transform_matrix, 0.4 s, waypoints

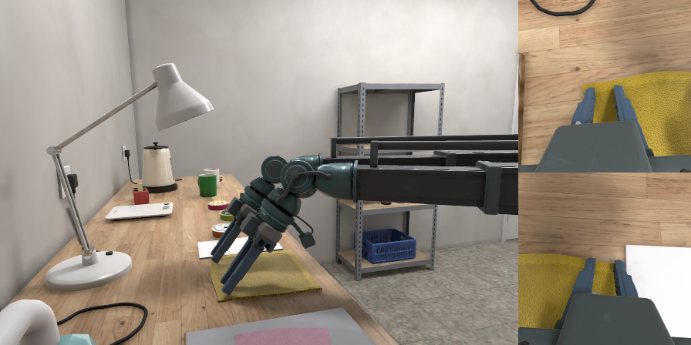R 942 307 932, 45 40 -80, 67 -74 0, 23. L 835 404 932, 44 41 -80, 68 -73 0, 23. Camera 475 858 1228, 53 -84 -15, -85 -53 -2
right matrix: 0.589 0.673 0.447 0.942 0.538 -0.740 0.404 0.307 0.603 0.002 -0.798 0.932; gripper: 0.023
left matrix: 0.585 0.679 0.443 0.835 0.543 -0.734 0.409 0.404 0.602 0.001 -0.798 0.932; gripper: 0.023

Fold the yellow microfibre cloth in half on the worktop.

right matrix: 0.589 0.673 0.447 0.940 0.538 -0.740 0.404 0.306 0.603 0.002 -0.798 0.929
left matrix: 0.597 0.680 0.425 0.835 0.557 -0.733 0.391 0.404 0.577 0.003 -0.817 0.927
